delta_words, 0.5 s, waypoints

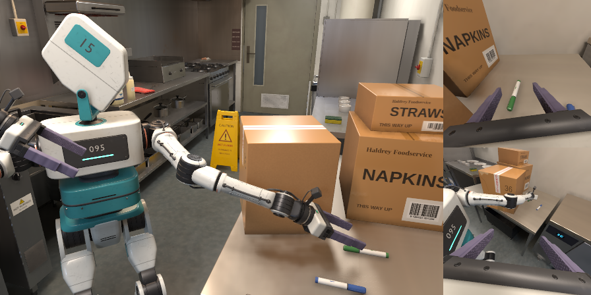R -386 332 767, 77 60 21, 25 2 -97, 128. L 411 610 817, 90 44 2, 2 0 -100, 86. Camera 695, 0 36 93, 100 0 0

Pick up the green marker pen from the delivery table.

R down 22 L right 2 down 25 away 1
